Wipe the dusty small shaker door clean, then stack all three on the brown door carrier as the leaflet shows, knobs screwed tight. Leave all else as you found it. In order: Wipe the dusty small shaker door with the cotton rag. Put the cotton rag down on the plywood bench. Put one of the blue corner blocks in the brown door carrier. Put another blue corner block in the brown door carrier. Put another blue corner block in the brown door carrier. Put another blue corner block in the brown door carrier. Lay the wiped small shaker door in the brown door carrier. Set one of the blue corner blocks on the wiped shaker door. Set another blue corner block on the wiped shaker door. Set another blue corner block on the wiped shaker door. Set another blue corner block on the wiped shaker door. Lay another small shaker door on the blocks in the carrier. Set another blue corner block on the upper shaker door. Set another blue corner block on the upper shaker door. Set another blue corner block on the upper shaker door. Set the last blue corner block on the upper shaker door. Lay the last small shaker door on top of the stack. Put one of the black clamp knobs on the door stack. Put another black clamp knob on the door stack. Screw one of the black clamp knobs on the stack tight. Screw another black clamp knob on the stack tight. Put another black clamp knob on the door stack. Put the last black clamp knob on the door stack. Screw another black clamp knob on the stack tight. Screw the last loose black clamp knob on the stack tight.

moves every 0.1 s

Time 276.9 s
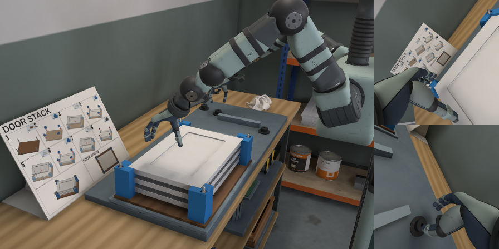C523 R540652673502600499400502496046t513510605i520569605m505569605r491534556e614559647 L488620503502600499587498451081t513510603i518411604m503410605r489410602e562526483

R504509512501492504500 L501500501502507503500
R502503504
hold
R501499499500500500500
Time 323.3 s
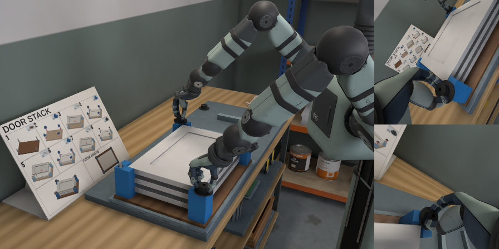C523 R498635584500600500456500590026t513522604i520558606m505561606r492535550e560536548 L516635467500600500570500429025t511479604i520441605m505442605r491464547e577535429

R505499500499554500500t500510498i499492498m500489496r500501499 L506500502500557499500i499508498
R505500499499554499500t500511497i498490497m500489496r500501498 L507500501500558500500t504490498m500507498
R505500498498553499500t499510498i498491498 L507500500501557499500t505487497i500507498m500507498
R506500498498554499500t499509498r500501498 L506500499500557499500t505485497i500507499
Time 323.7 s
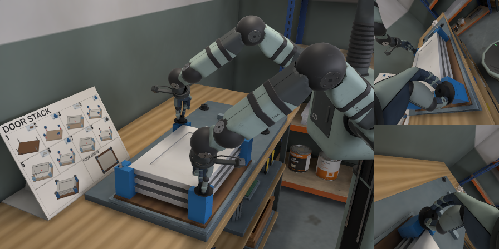C523 R498635585499600501533500594024t515523604i521558605m506560606r492536548e551548548 L516635468499600500494500400025t510481604i519443605m505444605r491464547e568543431

R506500497498554499500t498508498i498493498m499491497 L506500499500557499500
R506500496498554499500t497508498m499493498 L506500499500557499500t505485497
R506500495498554500500t496508498e482546521 L506500498500558499500t505486497i499505498m500505498
R505500495497554500500i499494499m500494498e486540528 L505500497499558499500t505488498i500504499m500503499
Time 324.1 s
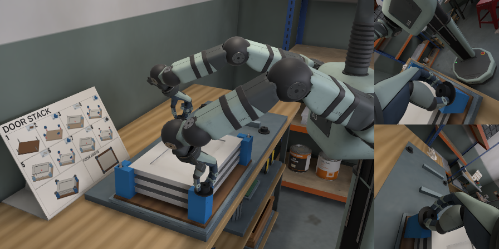C523 R498635586498600501591501542024t516521604i520557605m505559605r492536547e543565554 L516635469499600501422500438025t512482605i519444605m505445604r491464547e557553443

R505500495497553499500e491530536 L505500497499557499500t504489498i500503499m500502499
R505500495497553499500e497517539 L504500497500556499500
R504499495498553499500t496508498e500511540 L504500497500555500500t501490498i500503499m500501500
R504499497498538499500t499505499i499498499m500499500 L503500497499540500500t499495499i500501500
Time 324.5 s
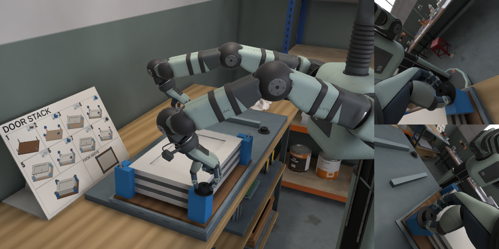C523 R499635585499600502594501465025t513519605i521557605m505556605r492536547e541571569 L517635468499600501401499515026t515483605i520444605m505446604r491464547e553558461

R503500497t502502500i500501500m500502501 L503501498t499500500i500499500m500499500
R502500496499487500500t504502500i500502500m500503501 L503502497500488499500t498500500
R503500497499462500500t503501500i500502500m500503500 L502501497500462499500t498500500i500499500
R503499498500450500500m500503500 L502500497499448500500t499500500i500498500m500498500
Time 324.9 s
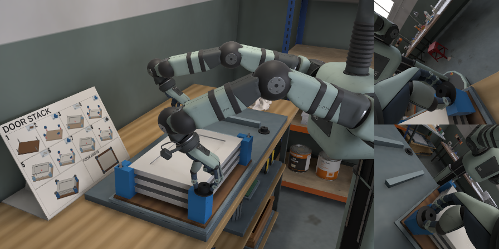C523 R499636585500600501594501466029t515517605i521558605m505558605r492536547e541570568 L517635468500600501401500514029t514485605i520443605m505445604r491464547e553559458

R502499498500446500500t500500499i500502500m500503500 L502499498499444500500t500501500i500497500m500497500
R502498499500445499500t499498499i500504500m500504500 L502499499499444500500t501503499i500495500m500496500
R502498501500446499500t500497500 L502498500500444500500
R501499501500446500500t500498500i500502500 L502499500500444500500t500501499m500496500r500501502
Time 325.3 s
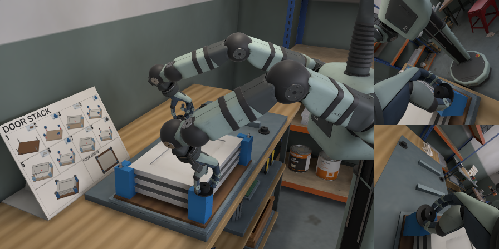C523 R499636584500600500585500552034t515516604i521562605m505563605r492536547e545559553 L517636468500600500430500429035t514488604i520438605m505441604r491464547e558553441

R501499500501446500500t499499500i500502500r500499503 L501499500500444500500t499498500m500496500r500502505
R501499500501447500500t498500500i500501500r500499504 L501499500500445500500m500497501r500502506
R501499501501448500500r500499504 L501499500500445500500i500499501r500501505
R501499501500448501500r500499502e518474494 L501499501499445501500i500499500r500501503
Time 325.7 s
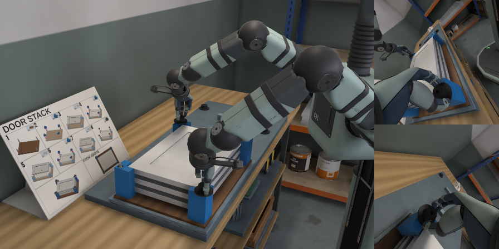C523 R499636584501600500523500597037t514515604i521564605m505564605r492535551e554548540 L518636468501600500505500400036t513486604i520437605m505437605r491466553e569542431

R501499501500447501500e516470516 L500499501499444501500r500500502
R500499502501446500500e514472526 L500499501499444501500
R499500501501447500500i499498500 L500499501499445500500
R499500501501448500500 L500499500500446500500
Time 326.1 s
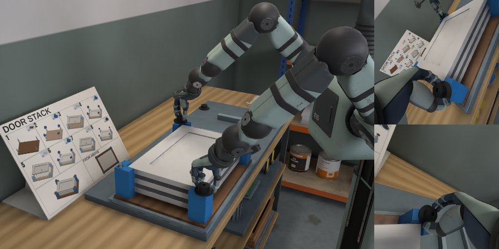C523 R499636584501600499446501584037t514515604i520564605m505564605r492535552e561536548 L518635468501600500578499437037t513486604i520437605m505435606r491466555e577533432

R500500501501449500500i500499500 L501500499500446501500e500487533
R501499501501449500500 L501500500499447501500e493496530
R501499501500449500500r500500501 L501500500499448500500e485506529
R501499501500448500500 L500499500499446500500m501502499e482508542
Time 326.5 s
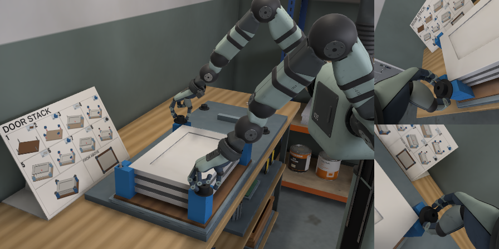C523 R499636584501600500403501524036t514515604i520563605m505564605r492535552e563531564 L518636468501600500599499510038t513486604i520435605m505436606r491466555e574531444

R501499501500447500500r500499502 L500499500499444500500i499502500m501502499
R501500502500447500500t499500500r500499503 L500499501499443501500
R501500501500447500500 L500500501499443501500m500499500
R501500500501446500500 L501500500499444500500
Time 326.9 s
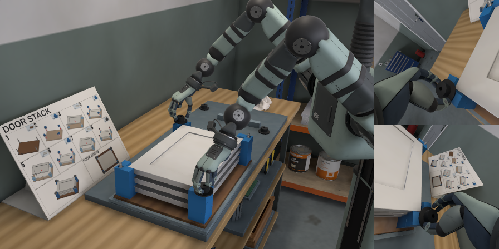C523 R499636584500600500414500449036t513515604i520563605m505564605r492534555e562536584 L517635468500600500559500580036t513486604i519437605m506437605r491466555e568536465

R501500499501446500500 L501501499500444500500
R502499498501446499500t500503500i499496500m500497500 L501501498500444500500t500497500i501503500m499503500
R502499499501446499500t500505500i499495500m500495500 L501501499500444500500t500495500i501504500m500504500e485535527
R502500500500459499500i500495500m500495500 L502500500500457500500i500504500m500504500
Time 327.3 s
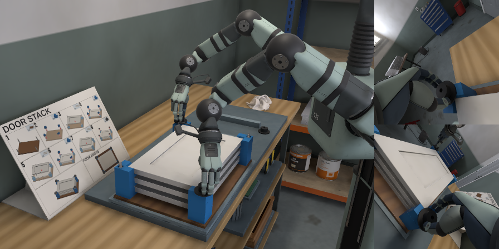C523 R499635584500600500478500403032t513516604i520560605m505561605r492534555e555550594 L517636468500600500480500598033t512485604i520439605m505439605r491466555e561548476

R502500501500480500500t499500500i500499500m500499500 L501499500500479500500t501500500i500504500m500504500
Rt500506499i500498499m500498499 L502499498t501497499i499500500m500501500
Rt501514497i499493498m500494498r500500498 Lt501486497i499505499m500505499r500500499
Rt501515497 Lt502475492i499510497m499509496r500500498
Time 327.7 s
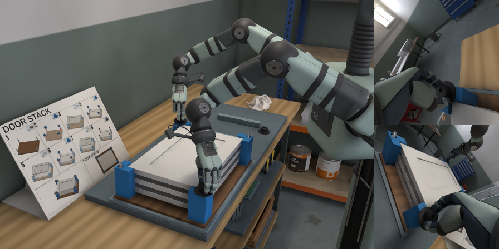C523 R499636585500600500495500400027t513519604i520557605m505559605r492534555e553555596 L517635468500600500462500593028t513483604i519442605m505442605r491466555e560552479

Rt501516496m500494498r500500497 Lt502471491i499512497m499510496
R501500498t501516496i499494499 L502501498i499514496m500509496r500500498
R501507498t501517496i499492499m500492498r500500498 L502507497m500508497r500500498
R501514498500503500500t501517495i499492498m500491497r500500498 L502514497500503500500t501477493i499512497m500507498r500500498
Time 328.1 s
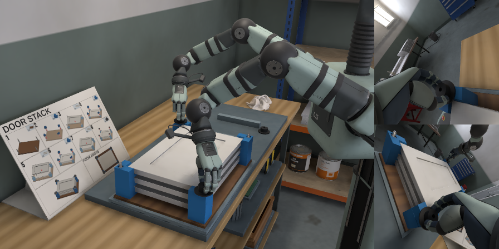C523 R499636585500600500495500400025t513520604i520556605m505558605r492534552e553556596 L517636469500600500462500593024t513480604i520443605m505445603r491466553e559552479

R501515498500516500500t501519495i499492498r500500498 L501515498500518499500t501479494i498510498m500505499r500500498
R500510498500531499500t500519494m500491497r500500498 L501513498500535498500t502481495i499508498m500504499r500500498
R499509499500538499500t501520494i499493498r500500498 L501511498500543498500t501483496i499507498m500503499r500499498
R499510499500540499500t501519495r500501498 L501511498500544498500t501485496r500499498
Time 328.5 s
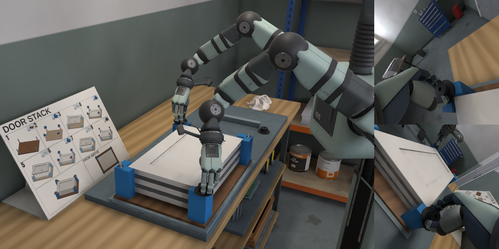C523 R499638584499600500459500409023t513520604i520554604m505558604r492534549e555548592 L517636468498600500502500600024t514480604i520443605m505445603r491466550e562545475

R499510500499540499500 L501511499500544498500t500486497i499506499r500499498
R500510501499540499500 L501511499500544498500t500484496i499508498m500504499r500499498
R500511501499540499500 L501510500499544497500t501481495i498509498m500505499
R500511501500540499500t502517496i499494499m499492498r500501499 L502511501499545497500t501480495i498510498
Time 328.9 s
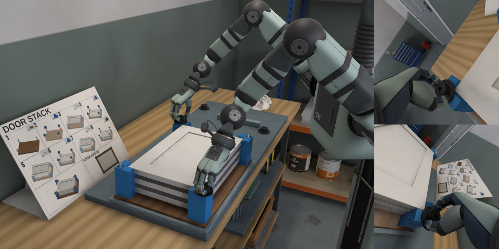C523 R499638584500600500416500446023t512521604i520554604m505558604r492535548e560538585 L517636468499600500561501579024t514480604i520442605m505445604r491464547e568536468

R500511501500540500500 L502511501500544498500t500480494m500506498
R501510501500540500500 L503511501500544498500
R501511501499540500500t502516496i499495498m500492498r500501499 L503511501500544498500
R501511501499538500500t502515496 L503511502500542498500
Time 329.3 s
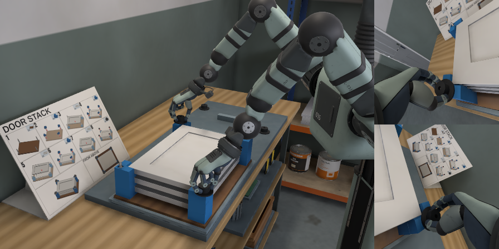C523 R499638584500600500400500501023t512521604i520555605m505559605r492536547e561533572 L517636467498600500596502527023t515478603i520440605m505444604r491464547e572531452

R502511501500524499500m500492498 L503511502500527498500
R502510501500509499500 L504510503
Rt503517495i499493498m500490497
hold
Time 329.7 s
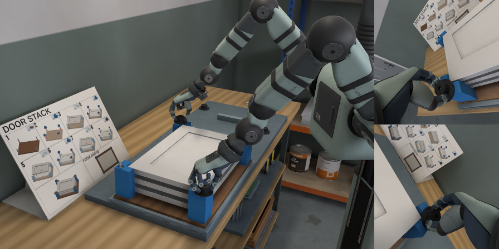C523 R499638584500600500402500522023t512522603i520555604m505559605r492536546e561533567 L517636467498600500600502505023t515478603i519440605m505444604r491464547e574532444

R503509502t502513497i499494499m500492498 L504509503t500487496i500509498m500506498
R503502502t500504499i499498499m500497499 L504503503t500495499i500503499m500502499
R503494502500497499500t499499500i499500500m500501500 L504498503500498497500t500501500i500499500m500499500
R503493502500480500500i500501500 L504497503500481498500e498498520
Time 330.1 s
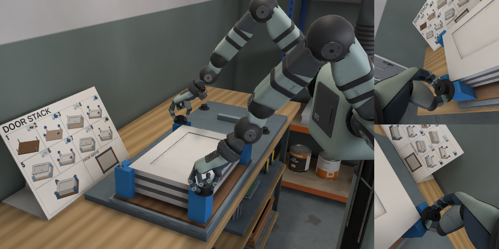C523 R499638584501600500402501520025t512520604i520556605m505560605r492536546e562532567 L517636467500600500600500506026t515479604i520439605m505443604r491464547e574531444

R503495502500461500500t500499500m500501500 L504497502500461500500t500501500m500499500e492501543
R503498503500450500500i500501500 L504497503499450500500i500499500e489507554
R502499503500446500500t500497500i500503500m500503500 L502498503499446500500t501503500i500498500m500497500
R501500501501444500500t499496500i500503500 L500500500499444500500t501504500i499497500m500497500
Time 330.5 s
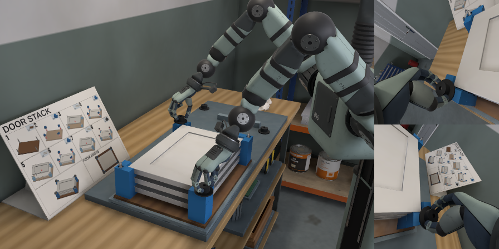C523 R499636585501600500410501455029t512519604i520559605m505562605r492536546e562535584 L517635468500600501574499567030t515480604i520436605m505440604r491464547e570533463

R501500499501443500500i500503500 L500501498499444501500t500503500m500498500
R502500497500443500500t500499500r500500501 L501501498499444501500t499502500i500499500m500498500r500501502
R502500498500445500500t501500501i499500500m501499500r500497509 L502500499499445500500t497501501i501501500m500499501r501502508
R502501501500463500500i500496500m501496500 L502501500500463500500t498501501i501505500m500503501
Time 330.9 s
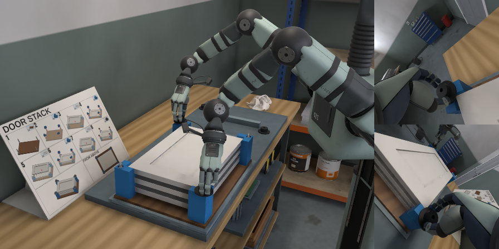C523 R499636584500600500473500404035t512515604i520562605m505564605r492535549e555550594 L517635468500600500501500600036t514484604i519435605m505437605r491465550e563544475

R502501501500485500500t501500500 L502502500500485500500
Rm500495500 L503501498i500505500m500505500r500500502
R504499497t500502500i499500500m499500500 Li500505500
Rt501511499i499496499m500497499r500501499 Lt500493499i500503499m500503499
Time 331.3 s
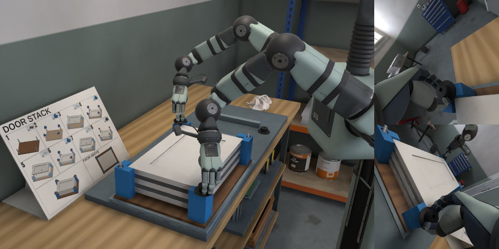C523 R499636584500600500486500401030t513516604i520558605m505559605r492533555e554553595 L518636468500600500487500599030t513485605i520441605m505442605r492466555e562546476

Rt502521495i499491498m500492497r500500498 Lt500499500i500501500m500501500
Rt503529490i499487496m500487495r500500497 Lt500498500i500501500
Rt502526491m499488496 Lt501489498i499507499m500505499r500500499
Rt501524492i498489497m499487496r500500498 Lt502479494i499511497m500510496r500500497
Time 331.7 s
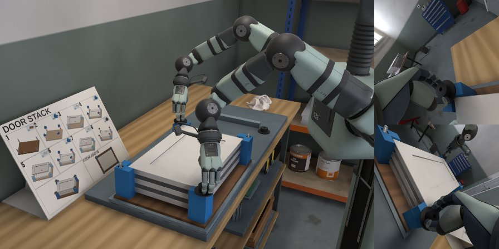C523 R499637585500600500486500401023t514521604i520555604m505558604r492534552e554553596 L517636468500600500487500599026t513482604i520442605m505444605r492466555e562547477

Rt500522493i498491497m500489496r500500498 L500501498t502477493i499512497m500510496
Rt500519494i499492498m500491497r500500498 Lt502479494i499512497m500508497
Rt500516496i499494499m500493498r500500498 Lt501482495i499511497m500506498r500500498
Rt499513497i499496499m500494499r500500498 Lt501484496i499509498m500505499r500500498
Rt499510498i499497499m500496499r500501498 Lt501487497i499507498m500504499r500500498
R500503499t499508498i500498499m500497499 L500503498t501490498i499506499m500502499r500500498
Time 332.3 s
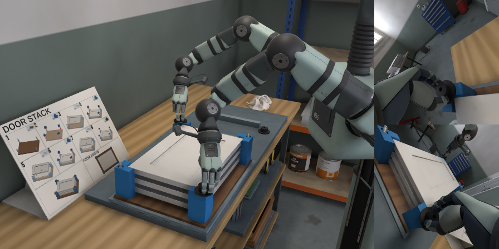C523 R499637585500600500486500401024t513520604i520555605m505558605r492534549e554553596 L517636468500600500487500599024t513481604i520443605m505446605r492466551e562547477

R500508499t499507499i500498500r500501499 L500509498t501492498i499505499m500502499r500500498
R500511499500507500500t499510498i499497500m500495499r500501499 L500513498500507500500t501492499m500501500r500500498
R500509498500524499500t499515496i499494499m500493498 L500512498500524499500t501490499i499505499m500502500r500499498
R499509498500538499500t500517496m500492498r500501499 L500511499501539498500t501486498i499507499m500504499
